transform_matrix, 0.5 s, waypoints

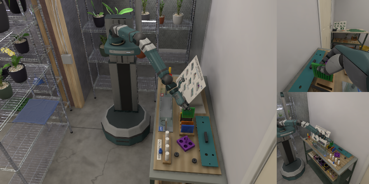R 666 578 200, 3 69 -72, 100 -2 2, 0, tips 15 37 124, 16 56 125, 6 44 69. Base. Camera 1783 389 1236, -77 -10 -63, -11 99 -3
matrix: -0.001 1.000 0.026 0.666 0.720 -0.018 0.694 0.578 0.694 0.020 -0.719 0.200; gripper: 0.000; thumb: 0.015 0.037 0.124; index: 0.016 0.056 0.125; middle: 0.006 0.044 0.069
base: 0.000 0.000 0.000

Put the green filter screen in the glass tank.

matrix: -0.001 1.000 0.024 0.665 0.721 -0.016 0.693 0.578 0.693 0.018 -0.721 0.217; thumb: 0.015 0.040 0.123; index: 0.016 0.053 0.124; middle: 0.006 0.043 0.070
